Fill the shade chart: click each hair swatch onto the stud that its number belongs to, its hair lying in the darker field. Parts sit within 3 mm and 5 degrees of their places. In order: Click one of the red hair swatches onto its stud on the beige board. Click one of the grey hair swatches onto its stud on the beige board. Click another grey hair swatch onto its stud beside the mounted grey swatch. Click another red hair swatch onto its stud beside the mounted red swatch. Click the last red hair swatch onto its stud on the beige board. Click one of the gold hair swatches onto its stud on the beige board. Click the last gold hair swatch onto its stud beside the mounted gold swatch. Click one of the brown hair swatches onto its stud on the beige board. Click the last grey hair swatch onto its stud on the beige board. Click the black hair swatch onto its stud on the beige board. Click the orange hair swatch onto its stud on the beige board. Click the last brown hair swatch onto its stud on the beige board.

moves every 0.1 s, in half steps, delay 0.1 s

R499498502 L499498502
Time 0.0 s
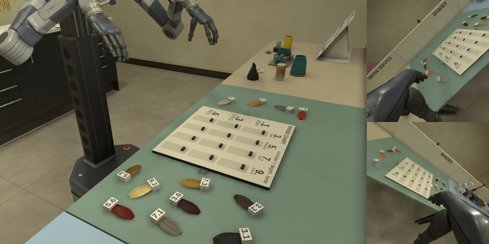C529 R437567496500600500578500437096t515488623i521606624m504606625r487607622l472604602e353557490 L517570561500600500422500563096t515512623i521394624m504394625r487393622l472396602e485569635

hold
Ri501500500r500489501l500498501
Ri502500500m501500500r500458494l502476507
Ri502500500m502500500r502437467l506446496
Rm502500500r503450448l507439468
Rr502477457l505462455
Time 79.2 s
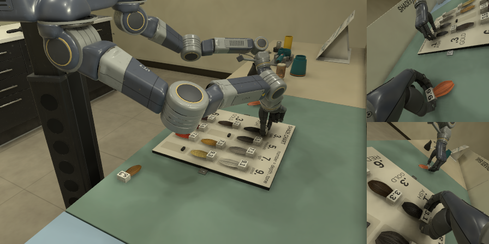C529 R568625461499600502548499588036t515521624i524572625m506572625r490542556l478542551e497568389 L585628530500600500472500596029t515478625i524434626m506432626r490460566l479461559e505576554

R497464497i500502500r500498506l500499503 Lt500496499i499504499m500502499
R487466487498502499500l501498506 L496490499t501488498i499507498m500504498r500500498l500500499
R474482468498504499500l501499503e485492462 L496478499t502479495i499510497m500506497r500500497l500500497
R477508468498502499500r500500502l500500503e484502469 L496466499t502477494i499511496m500508496r500500497
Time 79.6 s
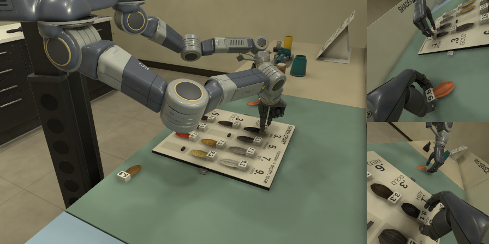C529 R566620459500600500549500587039t515520624i524574625m506574625r490540562l478539556e497566386 L585627530500600500472500596028t515477624i524435626m506434625r490460565l479461559e505576555

R490526484r500500502l500500502 L497460497i498512496m500509496r500500497l501500497
R495534496r500500502 L498466499r500500497
R497536497i500501501r500500502 L497478500m499509497r500500497l501499498
R495542496r500500502l501500501 L500490500r500500497l500500498
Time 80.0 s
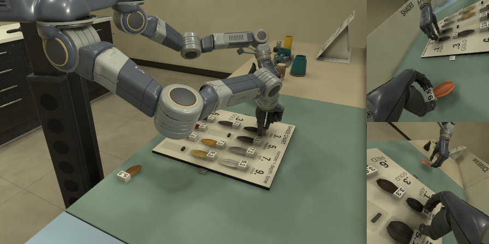C529 R565622456501600502549498587037t515519624i524572624m506572624r490540564l478539559e494568382 L585620530500600500472500596026t515476624i524435626m507434625r490460561l479460555e505575556

R497544495i500504502m500504502
R496530492 L503500497r500499497l500500498
R496510492i500507503m500506503
R497504495m500506503
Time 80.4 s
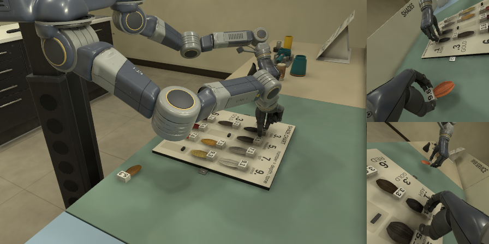C529 R565622456502600503549497587037t515519624i524572625m506572624r490540566l479539559e494569382 L585619530500600500472500596026t515476624i524435626m506434625r491460558l479460553e506574556

R497504497i500506501m500505502 Lr499499499l500499499
hold
Rm500505501
Lr500498499l500499499
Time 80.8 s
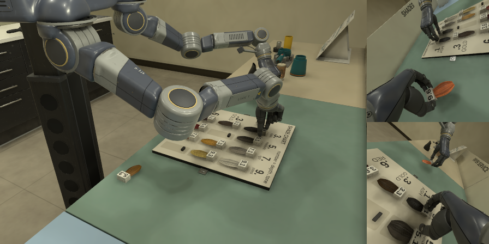C529 R564622456500600501549499587040t515519624i524574626m506574626r490540566l479539559e494568382 L585619530500600500472500596026t515476624i524435626m506434625r490459557l478459552e505574556

hold
L500500500
hold
L500500500
hold
Ri500503500
